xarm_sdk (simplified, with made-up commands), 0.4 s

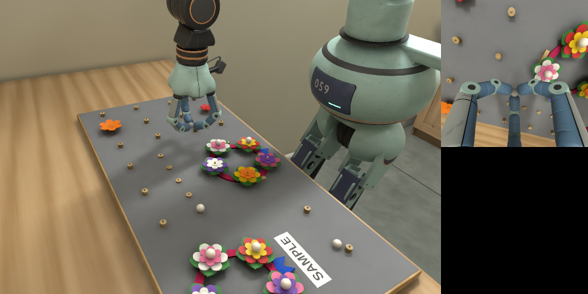R 479 -1 61, 1 0 -100, 15 99 0, 10, tips 0 -13 132, 11 7 132, -11 6 132. Base. Camera 752 558 437, -44 -70 -56, -86 50 5
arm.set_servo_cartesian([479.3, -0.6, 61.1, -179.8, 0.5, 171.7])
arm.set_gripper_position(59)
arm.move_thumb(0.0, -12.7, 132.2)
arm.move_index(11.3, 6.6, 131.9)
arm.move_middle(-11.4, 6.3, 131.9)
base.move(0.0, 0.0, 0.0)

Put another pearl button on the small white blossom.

arm.set_servo_cartesian([481.1, 84.7, 58.8, -180.1, 0.4, 171.7])
arm.set_gripper_position(0)
arm.move_thumb(0.0, -11.0, 131.4)
arm.move_index(9.2, 5.4, 130.5)
arm.move_middle(-9.3, 5.3, 130.6)
base.move(0.1, 0.0, 0.0)
